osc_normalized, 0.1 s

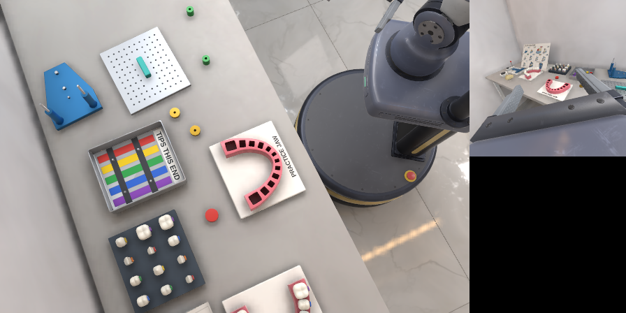R 293 108 1139, 37 93 -7, 92 -35 17, 110. Base. Camera 442 666 1868, 5 -27 -96, -98 -19 0

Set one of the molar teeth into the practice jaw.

[-0.001, 0.003, -0.001, 0.001, 0.000, 0.000, -1.00, 0.000, 0.000, 0.000]
